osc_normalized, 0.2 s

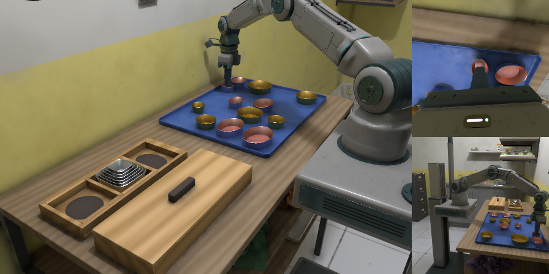R 673 -311 45, 0 0 -100, 21 -98 0, 0. Base. Camera -45 866 540, 50 -72 -48, -82 -57 0

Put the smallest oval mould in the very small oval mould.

[0.000, 0.000, 0.099, 0.000, 0.000, 0.000, 0.27, 0.000, 0.000, 0.000]
